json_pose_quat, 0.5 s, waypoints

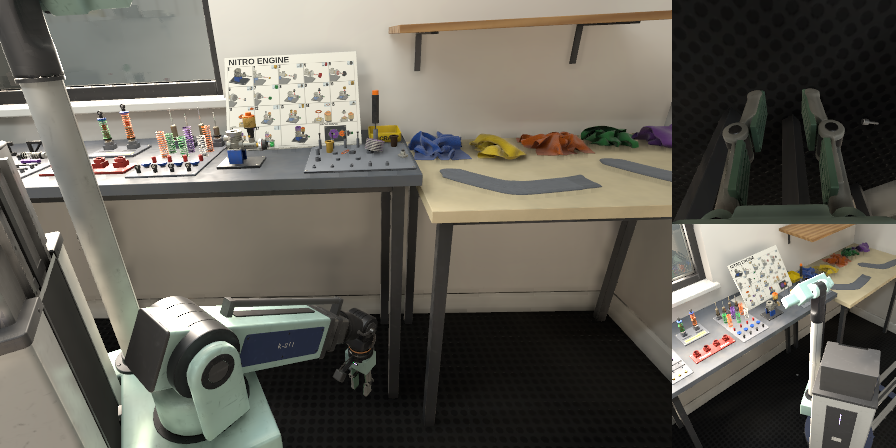R 458 161 246, 0 0 -100, -43 90 1, 30. Base. Camera 68 -543 1161, 39 81 -44, 89 -45 -5
{"arm": {"position": [0.458, 0.161, 0.246], "rotation": [0.001, 0.221, -0.975, -0.003], "gripper": 0.030}, "base": [0.000, 0.000, 0.000]}

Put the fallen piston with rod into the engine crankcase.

{"arm": {"position": [0.482, 0.315, 0.178], "rotation": [-0.008, 0.528, -0.849, -0.021]}}
